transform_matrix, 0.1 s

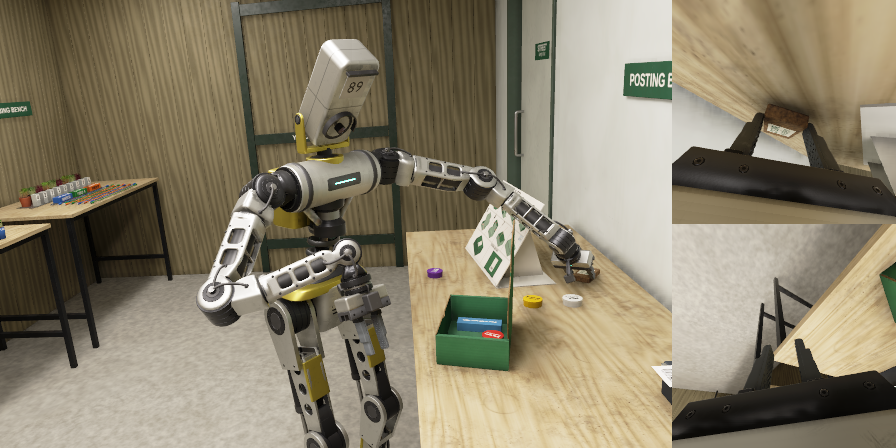R 401 -215 927, 37 -3 -93, 9 100 0, 30. L 453 674 828, 0 71 -71, -99 -9 -9, 55. Base. Camera 1137 -961 1476, -72 65 -25, 68 73 -8
right matrix: -0.924 0.089 0.372 0.401 0.083 0.996 -0.032 -0.215 -0.374 0.001 -0.928 0.927; gripper: 0.030
left matrix: 0.124 -0.992 0.001 0.453 -0.701 -0.087 0.708 0.674 -0.703 -0.088 -0.706 0.828; gripper: 0.055
base: 0.000 0.000 0.000

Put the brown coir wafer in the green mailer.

right matrix: -0.924 0.089 0.373 0.401 0.083 0.996 -0.032 -0.216 -0.374 0.002 -0.927 0.927
left matrix: 0.125 -0.992 0.002 0.453 -0.701 -0.087 0.708 0.660 -0.702 -0.090 -0.706 0.870; gripper: 0.051
